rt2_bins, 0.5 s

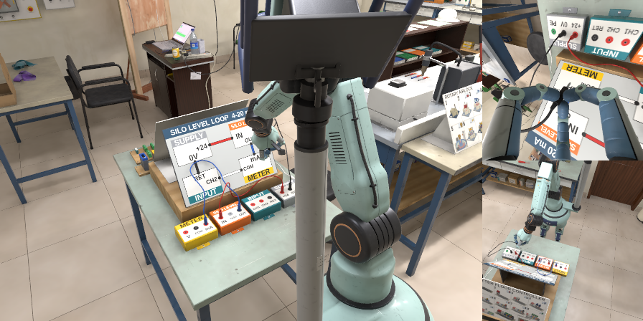R 508 -99 255, 35 -42 -84, 48 85 -22, 9, tips 0 -14 132, 9 5 132, -11 7 132. Base. Camera -372 534 907, 73 -42 -54, -52 -86 -2

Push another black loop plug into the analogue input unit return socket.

0 112 127 48 131 115 65 255 128 128 128 127 128 127 128 128 128 128 128 128
